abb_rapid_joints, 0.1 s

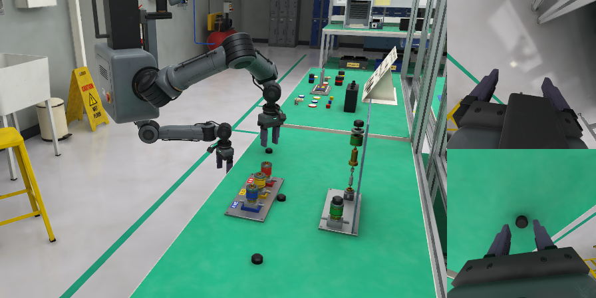R joints -48 136 36 108 -60 21 49, 476 -330 845, 0 0 -100, -99 -11 0, 48. L joints 12 -6 -24 82 -7 -95 31, 462 41 564, 0 0 -100, 0 -100 0, 94. Torso joints 253. Base. Camera -407 -1630 1468, 42 82 -39, 89 -46 0
T_ROB_R: MoveAbsJ [-48.1,135.7,35.6,107.8,-60.3,20.7,48.7], vmax, fine, tool0;
T_ROB_R: g_MoveTo 47.5;
T_ROB_L: MoveAbsJ [11.6,-5.9,-23.8,82.0,-6.7,-95.1,31.1], vmax, fine, tool0;
T_ROB_L: g_MoveTo 94.0;
Set_torso [252.8];
Set_base [0.0,0.0,0.0];

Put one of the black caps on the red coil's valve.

T_ROB_R: MoveAbsJ [-48.3,135.8,35.5,107.8,-60.1,20.5,48.8], vmax, fine, tool0;
